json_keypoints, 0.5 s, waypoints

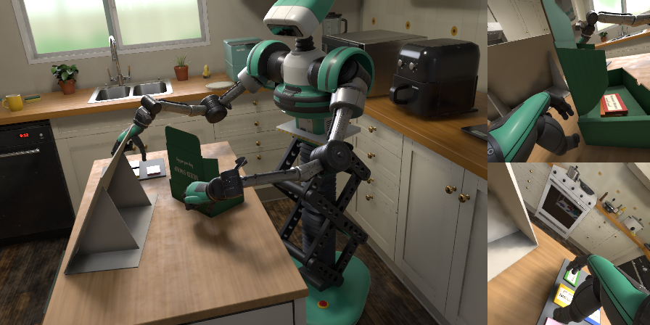R 625 -306 950, 1 2 -100, 93 -38 0, 76, tips 15 2 125, 24 92 126, 7 93 125, -10 40 66, -21 39 60. L 570 122 910, -15 -45 -88, -52 79 -31, 34, tips 15 -22 124, 23 -71 125, 7 -71 125, -10 -40 66, -21 -39 60. Base. Camera 1056 1147 1516, -49 -78 -39, -82 56 -8
{"right": {"points": [624.2, -308.3, 1069.6, 580.8, -288.3, 949.6, 669.3, -324.4, 949.6], "thumb": [14.7, 1.6, 124.6], "index": [24.1, 91.9, 125.6], "middle": [6.5, 92.5, 125.3], "ring": [-9.6, 40.5, 65.7], "little": [-21.1, 39.5, 59.5]}, "left": {"points": [588.6, 175.8, 1015.7, 556.1, 143.6, 901.5, 584.5, 100.6, 918.4], "thumb": [15.1, -21.9, 124.1], "index": [23.5, -71.3, 125.3], "middle": [6.6, -70.9, 124.9], "ring": [-9.7, -40.4, 65.8], "little": [-21.1, -38.7, 60.1]}, "base": [0.0, 0.0, 0.000]}

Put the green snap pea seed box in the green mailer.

{"right": {"points": [687.2, -379.7, 1045.3, 645.6, -358.7, 924.8, 732.7, -398.3, 925.8], "thumb": [14.8, 2.2, 124.6], "index": [24.1, 92.1, 125.6], "middle": [6.6, 92.3, 125.2], "ring": [-9.7, 40.4, 65.2], "little": [-20.9, 38.7, 58.7]}, "left": {"points": [588.7, 175.9, 1015.6, 556.2, 143.5, 901.5, 584.6, 100.8, 918.4], "thumb": [15.0, -22.2, 124.1], "index": [23.5, -71.2, 125.2], "ring": [-9.7, -40.5, 65.9], "little": [-20.8, -38.6, 60.0]}, "base": [0.0, 0.1, 0.000]}
